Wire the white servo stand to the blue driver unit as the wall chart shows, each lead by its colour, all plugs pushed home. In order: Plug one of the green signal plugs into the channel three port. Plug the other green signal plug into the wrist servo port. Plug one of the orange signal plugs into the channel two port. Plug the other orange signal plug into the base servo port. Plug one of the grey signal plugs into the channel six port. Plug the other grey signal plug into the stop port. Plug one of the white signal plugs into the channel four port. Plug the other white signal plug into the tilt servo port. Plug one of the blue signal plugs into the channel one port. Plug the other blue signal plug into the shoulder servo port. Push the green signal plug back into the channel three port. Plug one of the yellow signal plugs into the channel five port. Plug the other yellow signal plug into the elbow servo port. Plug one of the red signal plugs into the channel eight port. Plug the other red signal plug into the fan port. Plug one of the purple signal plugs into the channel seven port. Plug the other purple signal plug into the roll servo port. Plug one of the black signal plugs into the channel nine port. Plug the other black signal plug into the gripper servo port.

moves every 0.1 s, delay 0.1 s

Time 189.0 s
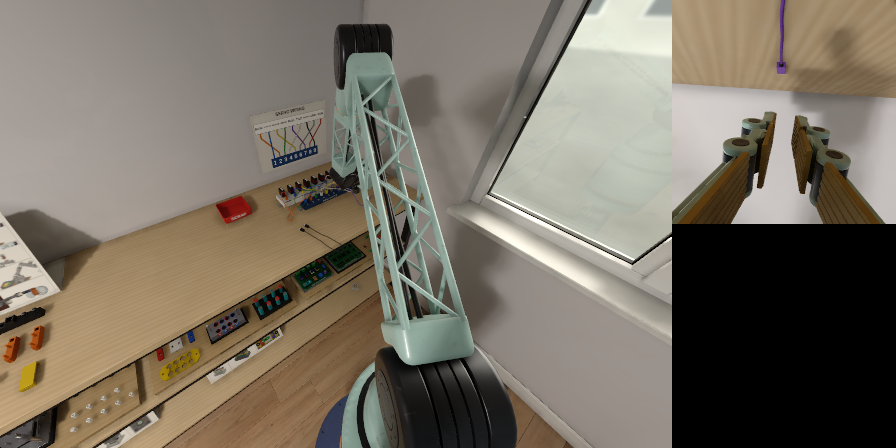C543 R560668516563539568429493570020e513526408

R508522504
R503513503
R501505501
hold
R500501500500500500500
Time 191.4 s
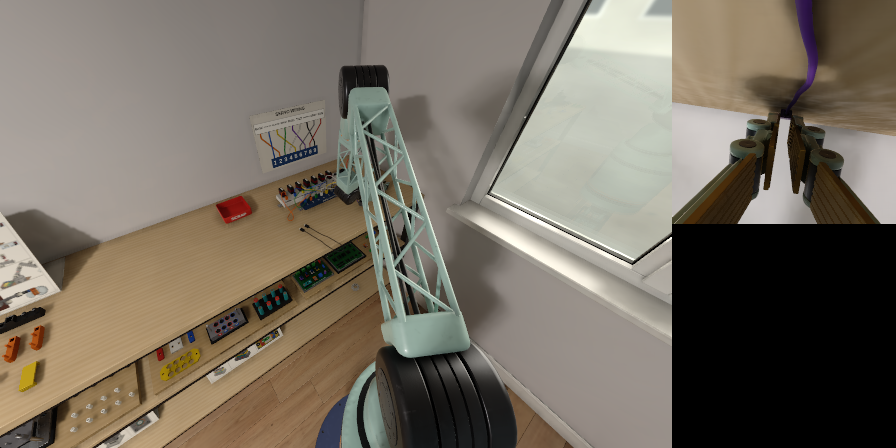C543 R566684521564534569427500568011e516546418

R499483500500500501500
R497468499498503503500
R493458498497507505500
R486462498495512509500
R479473498494515512500
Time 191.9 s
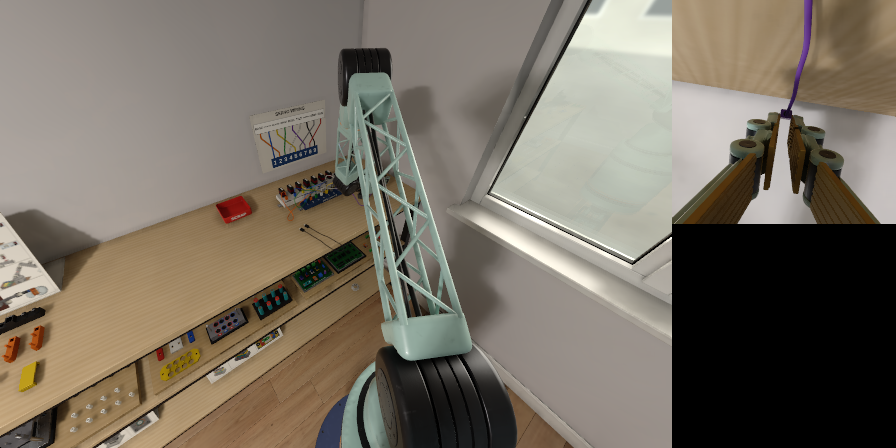C543 R565674520565536567428499570011e515535413

R473482498494516513500
R471485497495516514500
R469488497496516516500
R469490497497517518500
R467492497499517520500
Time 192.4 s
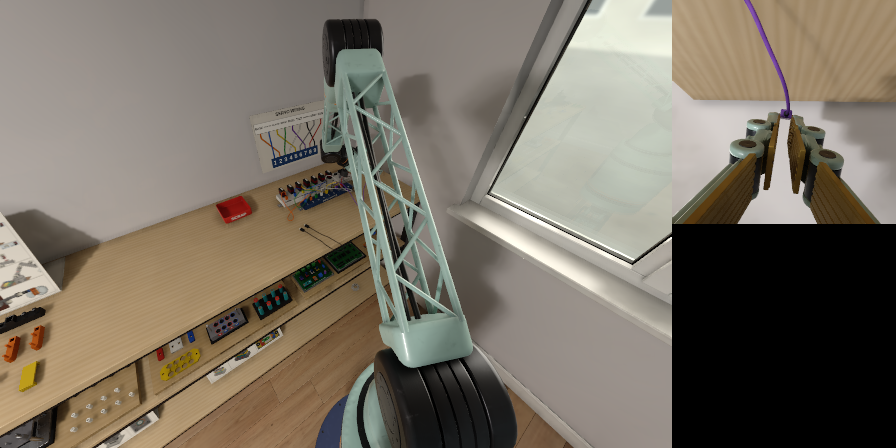C543 R553662519570556546450491586011e507524406

R464493497500518521500
R462493497500518523500
R458496496501520526500
R453497496503523529500
R447500496505526532500
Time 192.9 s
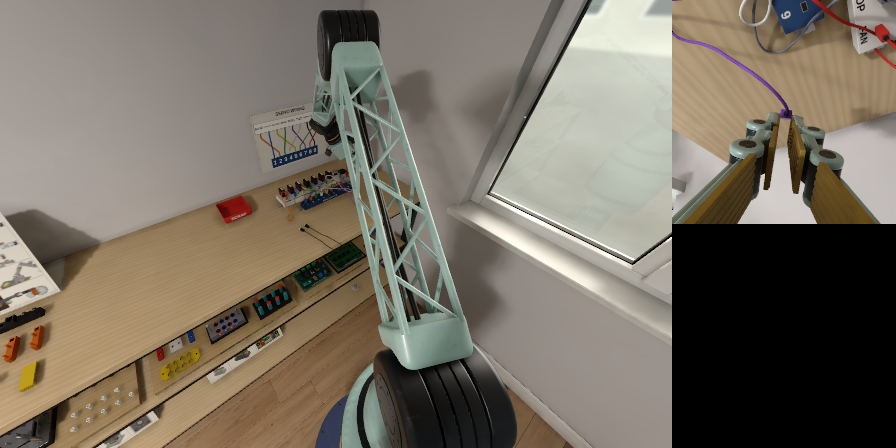C543 R534658517556579524487479597011e505521403

R441502495507528536500
R437504495509529537500
R436506494508529537500
R439511494507527536500
R448515496505523532500
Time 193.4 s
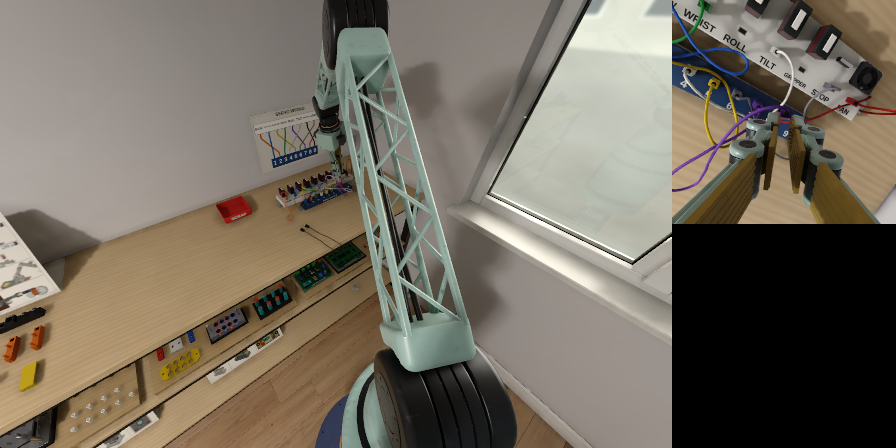C543 R500659514511597519555478581011e508514400

R458518497504518527500
R473525498502512519500
R486528498501506511500
R495523499500502506500
R499515499
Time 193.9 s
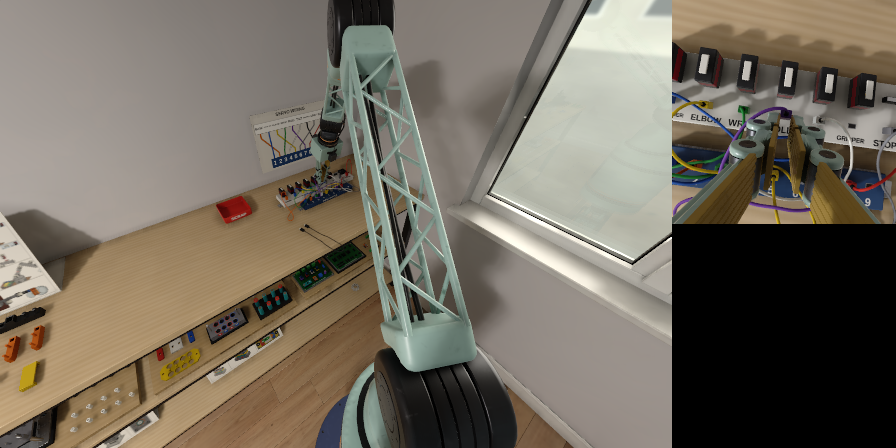C543 R480670513482594527580499560011e511515401

R501507499
hold
hold
hold
hold
